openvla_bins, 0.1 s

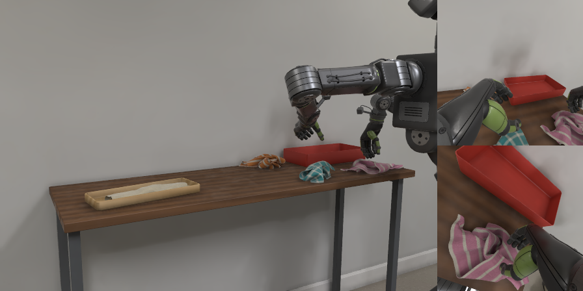R 664 35 1758, 17 95 -25, -34 29 89, 44, tips 15 17 124, 21 76 125, 4 76 125, -13 77 122, -28 79 109. L 387 -41 1630, 57 62 55, 47 31 -83, 51, tips 15 -14 124, 21 -80 125, 4 -80 125, -13 -80 122, -28 -82 109. Base. Camera 376, 0 -99 -16

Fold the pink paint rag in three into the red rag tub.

128 131 127 128 128 128 118 128 128 128 128 128 128 128 128 128 128 128 128 128 128 128 128 128 128 128 128 128 135 128 128 128 128 128 128 128 128 128 128 128 128 128 128 128 128 128 128
